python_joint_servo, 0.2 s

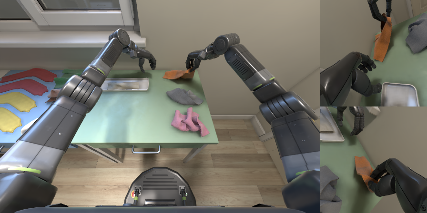R joints 76 32 -55 70 69 -64 -6, 675 -175 883, 6 5 -100, 82 57 8, 3, tips 19 42 122, 20 60 125, 5 60 124, -13 58 122, -28 59 110. L joints 82 7 -44 33 74 -70 -48, 706 71 862, 3 -6 -100, -50 87 -7, 45, tips 15 -17 124, 21 -77 125, 4 -77 125, -13 -78 122, -27 -80 109. Torso joints 215. Base. Head 0 48. Camera 132 -1 1290, 57 0 -82, 0 -100 0
right.servo_j([1.331, 0.560, -0.954, 1.221, 1.211, -1.112, -0.109])
right.gripper.move(0.003)
right.move_thumb(0.019, 0.042, 0.122)
right.move_index(0.020, 0.060, 0.125)
right.move_middle(0.005, 0.060, 0.124)
right.move_ring(-0.013, 0.058, 0.122)
right.move_little(-0.028, 0.059, 0.110)
left.servo_j([1.433, 0.121, -0.761, 0.567, 1.283, -1.216, -0.832])
left.gripper.move(0.045)
left.move_thumb(0.015, -0.017, 0.124)
left.move_index(0.021, -0.077, 0.125)
left.move_middle(0.004, -0.077, 0.125)
left.move_ring(-0.013, -0.078, 0.122)
left.move_little(-0.027, -0.080, 0.109)
torso.move(0.215)
base.move(0.000, 0.000, 0.000)
head.move(0.001, 0.837)

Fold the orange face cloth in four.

right.servo_j([1.333, 0.547, -0.956, 1.216, 1.209, -1.113, -0.111])
right.gripper.move(0.000)
right.move_thumb(0.017, 0.052, 0.118)
right.move_index(0.020, 0.053, 0.122)
right.move_middle(0.004, 0.059, 0.124)
right.move_little(-0.027, 0.059, 0.110)
left.servo_j([1.418, 0.146, -0.760, 0.613, 1.279, -1.224, -0.807])
left.move_ring(-0.013, -0.079, 0.122)
base.move(0.000, 0.000, -0.005)
head.move(0.003, 0.837)
